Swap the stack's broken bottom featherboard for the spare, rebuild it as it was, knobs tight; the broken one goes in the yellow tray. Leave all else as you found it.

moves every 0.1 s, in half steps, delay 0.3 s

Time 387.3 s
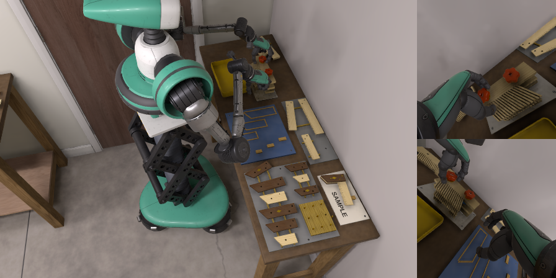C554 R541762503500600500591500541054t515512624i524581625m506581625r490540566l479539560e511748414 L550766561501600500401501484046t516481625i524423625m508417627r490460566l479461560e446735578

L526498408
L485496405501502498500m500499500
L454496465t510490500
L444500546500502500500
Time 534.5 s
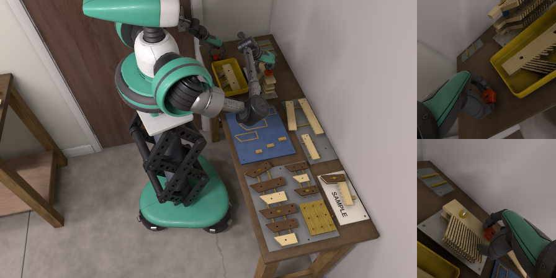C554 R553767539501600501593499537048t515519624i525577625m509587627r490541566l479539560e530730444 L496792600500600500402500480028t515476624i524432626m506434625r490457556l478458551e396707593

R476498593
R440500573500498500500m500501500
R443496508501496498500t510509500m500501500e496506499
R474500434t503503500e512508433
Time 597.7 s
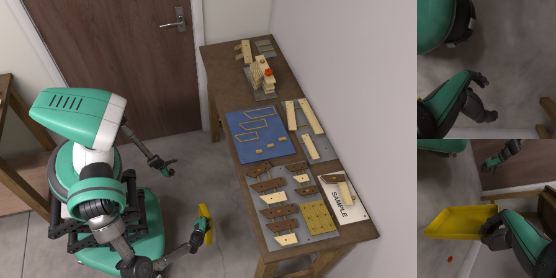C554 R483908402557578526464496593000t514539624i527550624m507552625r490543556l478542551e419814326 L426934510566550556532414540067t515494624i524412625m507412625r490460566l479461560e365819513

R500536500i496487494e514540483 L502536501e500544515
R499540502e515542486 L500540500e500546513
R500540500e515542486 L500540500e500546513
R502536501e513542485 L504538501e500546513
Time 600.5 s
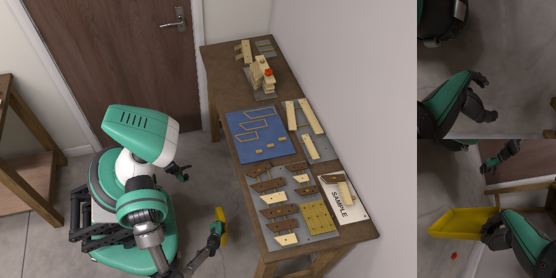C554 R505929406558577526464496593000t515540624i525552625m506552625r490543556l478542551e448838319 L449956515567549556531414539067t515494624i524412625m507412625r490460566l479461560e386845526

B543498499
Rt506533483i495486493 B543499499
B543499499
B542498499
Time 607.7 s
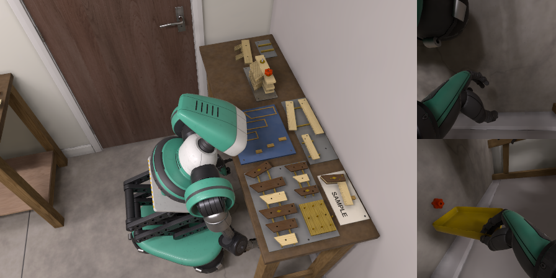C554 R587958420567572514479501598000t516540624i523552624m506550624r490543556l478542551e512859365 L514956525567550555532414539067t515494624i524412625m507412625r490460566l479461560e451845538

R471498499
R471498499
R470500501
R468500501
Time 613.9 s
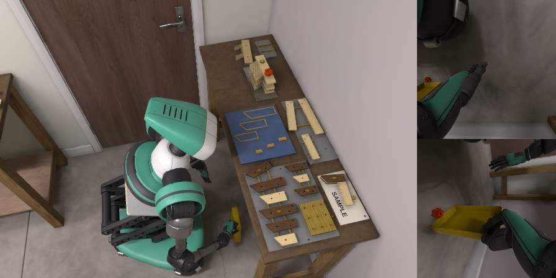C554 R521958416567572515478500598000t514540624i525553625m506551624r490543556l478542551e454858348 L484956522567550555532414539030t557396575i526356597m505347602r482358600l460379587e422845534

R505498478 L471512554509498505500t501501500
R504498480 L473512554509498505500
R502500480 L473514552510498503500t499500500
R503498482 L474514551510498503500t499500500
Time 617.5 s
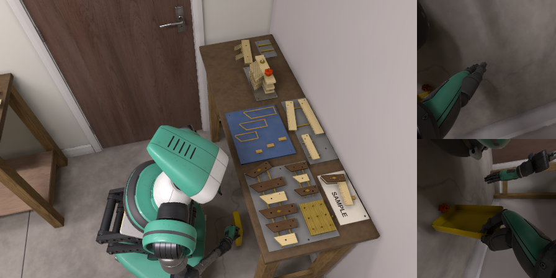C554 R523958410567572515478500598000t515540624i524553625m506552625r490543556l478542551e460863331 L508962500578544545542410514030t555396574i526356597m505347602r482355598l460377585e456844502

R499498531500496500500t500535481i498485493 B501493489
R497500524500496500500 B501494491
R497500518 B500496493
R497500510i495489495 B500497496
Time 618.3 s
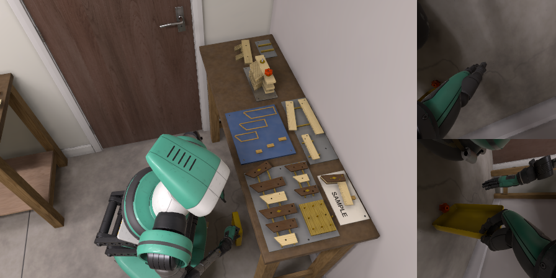C554 R523958409567573515478500598000t515540624i526552625m506551624r490543556l478542551e460863331 L515962487581544540543410512030t555396574i526356597m505347602r482355598l460377585e463844493

hold
R498500506 B500499499
R499500518500498500500i496487494 B501496495
R497498529500496500500 B501493490
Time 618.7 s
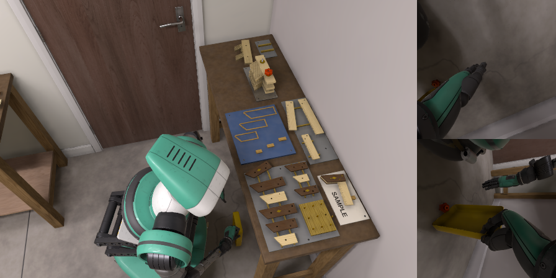C554 R523958409567573515478501598000t515540624i524553625m506551624r490543556l478542551e460863330 L515962487581544540543410512030t555396574i526356597m505347602r482355598l460377585e463844493

R497500530500494500500 B501491488
R498498527 B501492489
R500498515t501535480i498485493
R500500506
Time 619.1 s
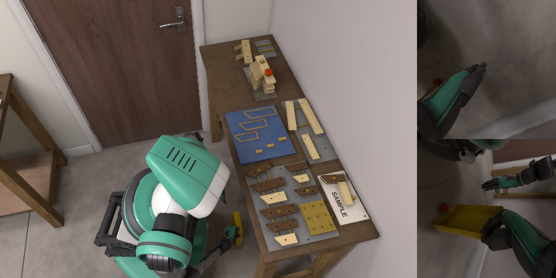C554 R523958410567573515478501598000t514540624i523553625m506551624r490543556l478542551e460863331 L517962484581544538543410511030t555396574i526356597m505347602r482355598l460377585e464844490

Ri497487494
Ri495491496
hold
Ri496488495
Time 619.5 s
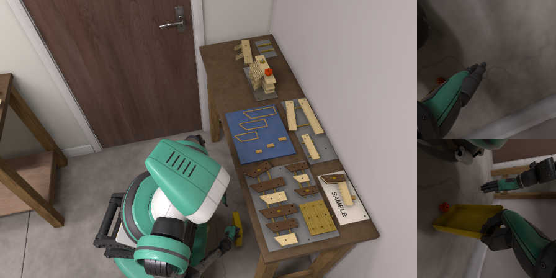C554 R523958409567573515478500598000t515540624i526552624m506551624r490543556l478542551e460863331 L519962480582544537543410510030t555396574i526356597m505347602r482355598l460377585e466844487

hold
hold
Ri496487494
hold
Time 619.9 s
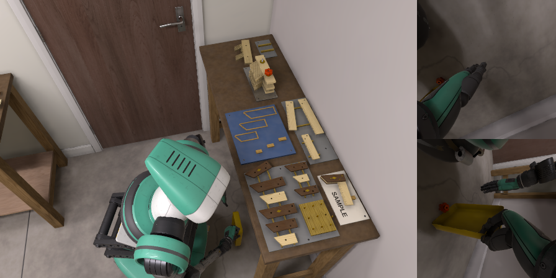C554 R523958409567573515478500598000t515540624i524553625m506551624r490543556l478542551e460863332 L519962480582544537543410510030t555396574i526356597m505347602r482355598l460377585e466844488

Re506498495
Ri498485493 L499500497
R501500498 L497502482498502499500
R501502498502500501500 L495506467496504501500
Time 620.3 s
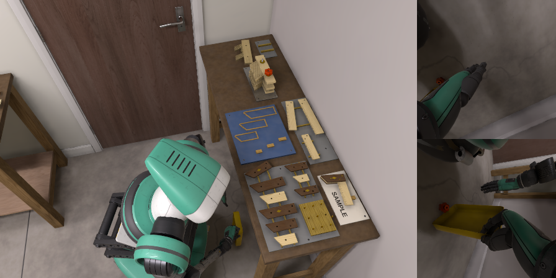C554 R523958409567573515478501598000t515540624i522553625m506551624r490543556l478542551e460863332 L519962480582544537543410510030t555396574i526356597m505347602r482355598l460377585e466844488

R501502498i495490496 L495510456496506501500
R501502498502500501500i494492496 L494510452496508501500
R503504497 L493512450494508500500
R503504497502500501500i495488495 L494512452494508500500
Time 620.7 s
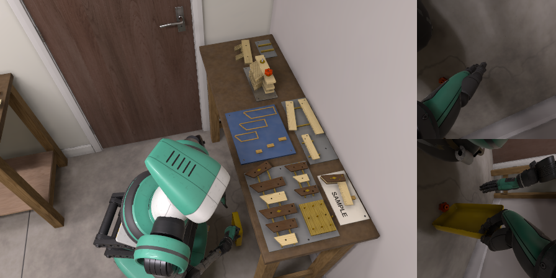C554 R523958409567573515478500598000t515540624i528551624m506551624r490543556l478542551e460863331 L518963477582544535544411511030t555396574i526356597m505347602r482355598l460377585e466845487

R504504495i496487494 L496514451494508500500
R502506494 L498514451494508500500
R502506494500500500500 L496514451493506502500
L498514451496506501500
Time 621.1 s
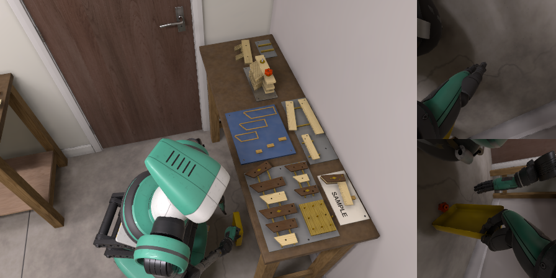C554 R524959409567573516478498598000t514540624i524553625m506551624r490543556l478542551e460863333 L517966467584546529544411512030t555396574i526356597m505347602r482355598l460377585e465848483

L499514449496508501500
L498514451494508500500
Rt503535481 L498516453494506500500
L498516451494506500500
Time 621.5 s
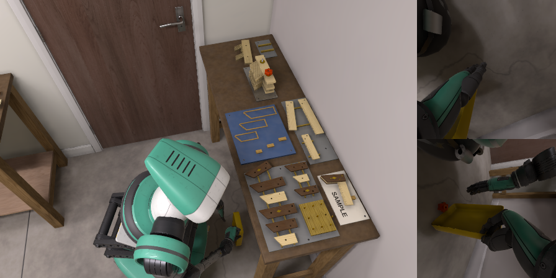C554 R524959409567572517478498597000t514540624i524552625m506551624r490543556l478542551e460863333 L516969456585547523545412513030t555396574i526356597m505347602r482355598l460377585e465851478

L502516453496508501500
L506518454495508503500
L508520454493506502500
L512522455494506500500
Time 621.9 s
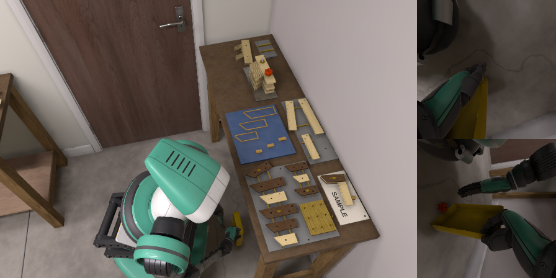C554 R524959409567572517478498597000t514540624i524552625m506551624r490543556l478542551e460863333 L516973445586548516546412515030t555396574i526356597m505347602r482355598l460377585e465855473

L514522462494504498500
L511520470
L508514480497500501500
L504508489497500501500
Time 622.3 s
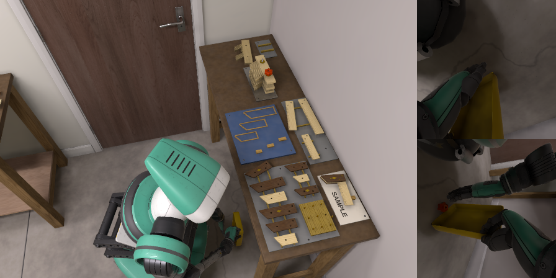C554 R524959409567572517478498597000t514540624i524552625m506551624r490543556l478542551e460863333 L518977435587549510547413516030t555396574i526356597m505347602r482355598l460377585e467858465

hold
hold
Rt504536481i496487494
hold
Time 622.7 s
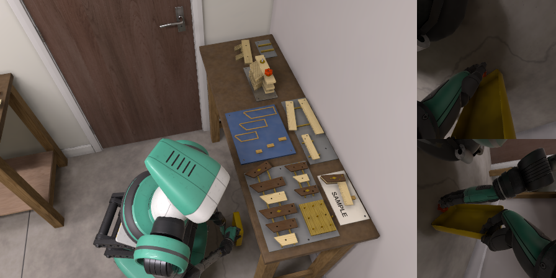C554 R524959409567572517478498597000t514540624i524552625m506551624r490543556l478542551e460863333 L520980431587549508547414517030t555396574i526356597m505347602r482355598l460377585e468861460

L502500501
L502504501
L501510498
L501512498
L501512498
L500512500
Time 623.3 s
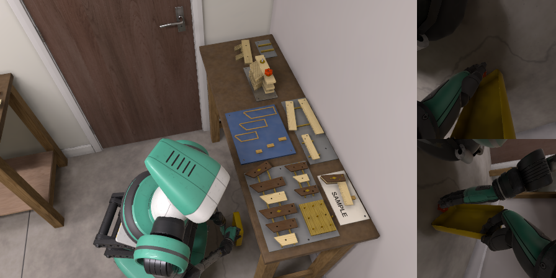C554 R524959409567572517478498597000t514540624i524552625m506551624r490543556l478542551e460863333 L520980431587549508547414518030t555396574i526356597m505347602r482355598l460377585e469861459

L500514500
L500512500
L501510498
Rt505536480 L500508500
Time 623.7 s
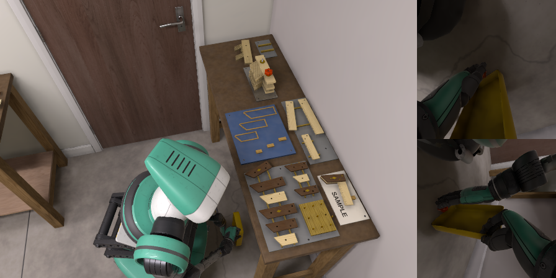C554 R524959409567572517478498597000t514540624i524552625m506551624r490543556l478542551e460863333 L520983430587549508547414518030t555396574i526356597m505347602r482355598l460377585e469862455

L500506500
hold
hold
hold
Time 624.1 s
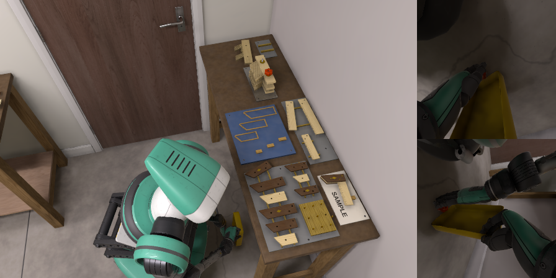C554 R524959409567572517478498597000t514540624i524552625m506551624r490543556l478542551e460863333 L520985430587549508547414518030t555396574i526356597m505347602r482355598l460377585e470863451

hold
L503498503
L507496504
L511498504501500498500
L512498502
L511500499
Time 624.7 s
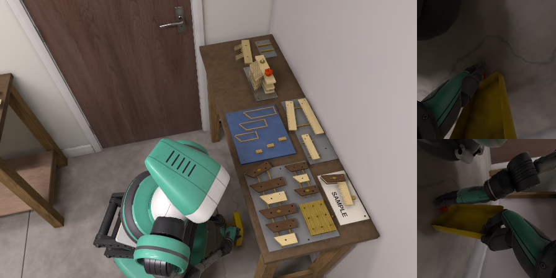C554 R524959409567572517478498597000t514540624i524552625m506551624r490543556l478542551e460863333 L520986431587549508547414518030t555396574i526356597m505347602r482355598l460377585e470863451

L508500500
L505500497501500498500
L504500499
hold
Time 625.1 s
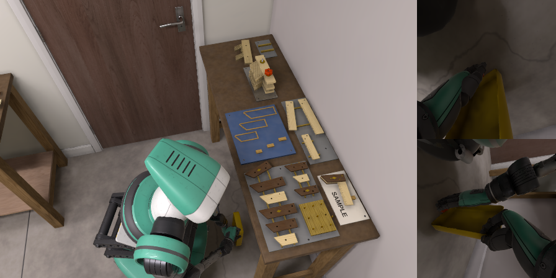C554 R524959409567572517478498597000t514540624i524552625m506551624r490543556l478542551e460863333 L523985431587548508546413518030t555396574i526356597m505347602r482355598l460377585e471863451

hold
hold
hold
hold
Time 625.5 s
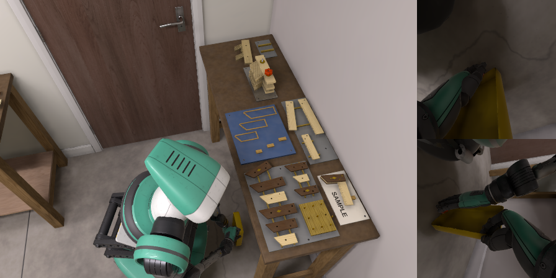C554 R524959409567572517478498597000t514540624i524552625m506551624r490543556l478542551e460863333 L524985431588548509546413517030t555396574i526356597m505347602r482355598l460377585e471863450

L503498499
L504496499
L504494501
Rt506536480i496486493 L502492501
L501490503
L504488501
L504488501
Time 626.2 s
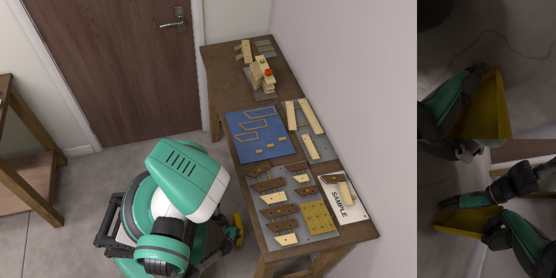C554 R524959409567572517478498597000t514540624i524552625m506551624r490543556l478542551e460863333 L524985431588548508546413517030t555396574i526356597m505346601r482355598l460377585e471863451

L504488501501500498500
L504490501
L506490502
L506492502499500497500
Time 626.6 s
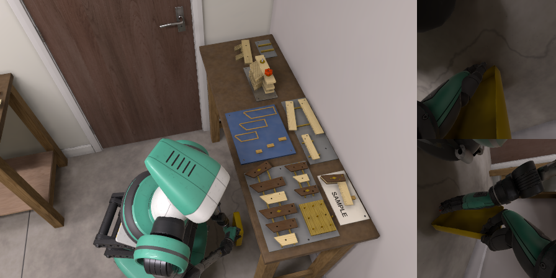C554 R524959409567572517478498597000t514540624i523552624m506551624r490543556l478542551e460863333 L525982431588548508546413517030t555396574i526356597m505346601r482355598l460377585e471862455

L504494499
hold
hold
hold
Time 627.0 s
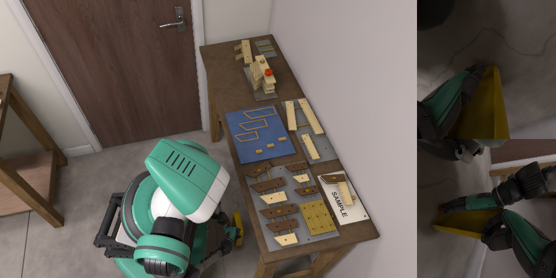C554 R524959409567572517478498597000t514540624i523552624m506551624r490543556l478542551e460863333 L526980431588546508545412517030t555396574i526356597m505346602r482355598l460377585e471861457

L498496499
L496492499
L486492498501500503500
L478496497501500504500
L471500497499500504500
